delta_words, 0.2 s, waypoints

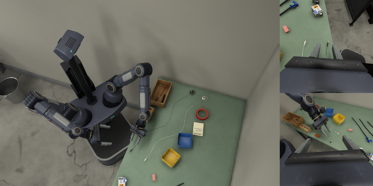R -335 1470 595, 81 57 12, 16 -3 -99, 110. L -185 1641 611, -39 73 -56, -83 0 56, 40. Camera 1751, -7 85 53, 100 9 0

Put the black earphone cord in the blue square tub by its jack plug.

R right 0 tipaway 0 L left 24 down 37 near 23 cw 2
